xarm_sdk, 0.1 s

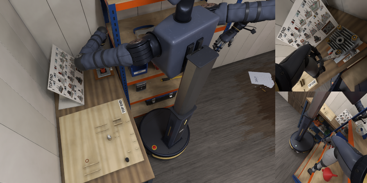R 17 -467 242, 0 0 -100, 13 99 0, 96, tips 15 -12 123, 21 106 124, 4 106 125, -13 107 122, -28 104 102. L 511 264 198, -24 -19 -95, -38 -89 27, 2, tips 17 -33 107, 19 -56 108, 6 -45 63, -10 -43 56, -22 -42 51. Base. Camera -416 558 1135, 47 -30 -83, -58 -81 -4
right.set_servo_cartesian([16.5, -466.6, 242.3, 179.8, -0.1, 172.4])
right.set_gripper_position(850)
right.move_thumb(15.0, -12.0, 123.1)
right.move_index(21.1, 105.7, 124.2)
right.move_middle(4.0, 106.2, 125.3)
right.move_ring(-12.5, 106.7, 121.6)
right.move_little(-28.1, 104.4, 102.2)
left.set_servo_cartesian([511.2, 263.9, 197.7, 164.3, 8.0, -25.3])
left.set_gripper_position(21)
left.move_thumb(17.4, -33.2, 107.1)
left.move_index(18.5, -55.9, 108.4)
left.move_middle(6.4, -45.2, 62.5)
left.move_ring(-10.0, -42.8, 55.8)
left.move_little(-21.8, -42.0, 50.7)
base.move(0.0, 0.0, 0.0)

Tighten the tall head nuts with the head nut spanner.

right.set_servo_cartesian([16.7, -466.7, 242.2, 179.8, -0.1, 172.4])
right.move_thumb(14.9, -11.9, 123.1)
right.move_index(21.1, 105.6, 124.3)
right.move_middle(3.9, 106.2, 125.3)
right.move_ring(-12.6, 106.7, 121.6)
left.set_servo_cartesian([510.7, 264.6, 197.4, 164.3, 8.0, -25.3])
left.set_gripper_position(0)
left.move_thumb(17.7, -38.9, 103.5)
left.move_index(19.7, -50.4, 105.3)
left.move_middle(6.3, -45.3, 62.5)
left.move_ring(-10.1, -43.0, 55.4)
left.move_little(-21.4, -41.5, 51.6)
base.move(0.2, 0.0, 0.0)
